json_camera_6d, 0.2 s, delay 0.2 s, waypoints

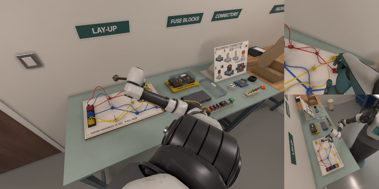R -36 -19 726, 0 70 72, 5 -72 70, 30, tips 16 16 107, 16 78 108, 6 44 74, -10 40 66, -22 39 59. Base. Head -52 45. Camera 680, 0 -70 -72
{"arm": {"position": [-0.036, -0.019, 0.726], "rotation": [-0.999, -0.034, 0.031, 0.046, -0.716, 0.697], "gripper": 0.030, "thumb": [0.016, 0.016, 0.107], "index": [0.016, 0.078, 0.108], "middle": [0.006, 0.044, 0.074], "ring": [-0.010, 0.040, 0.066], "little": [-0.022, 0.039, 0.059]}, "base": [0.000, 0.000, 0.000], "head": [-0.908, 0.793]}

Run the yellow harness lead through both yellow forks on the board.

{"arm": {"position": [-0.049, -0.007, 0.728], "rotation": [-0.990, 0.104, -0.095, -0.140, -0.693, 0.707], "gripper": 0.014, "thumb": [0.018, 0.026, 0.107], "index": [0.017, 0.068, 0.108], "middle": [0.006, 0.044, 0.074], "ring": [-0.010, 0.040, 0.066], "little": [-0.021, 0.039, 0.058]}, "base": [-0.001, 0.000, 0.000], "head": [-0.905, 0.793]}
